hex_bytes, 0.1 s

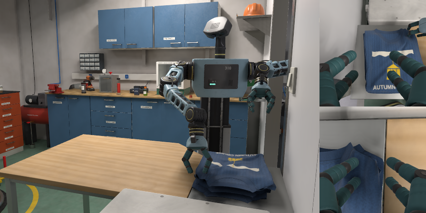R 150 415 1001, 0 92 -39, -96 11 27, 42, tips 18 -29 131, 19 29 131, -19 29 131, -19 -29 131. L 448 193 1167, -23 68 -69, -95 0 32, 50, tips 19 33 131, 19 -33 131, -19 -33 131, -19 33 131. Base. Camera 493, 0 16 99, 100 0 0

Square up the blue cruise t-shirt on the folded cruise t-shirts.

80C7FA7B48008008009F58008008008008008008008008008008008008008008008008008008D6800800800800800800800800800800800800800800800
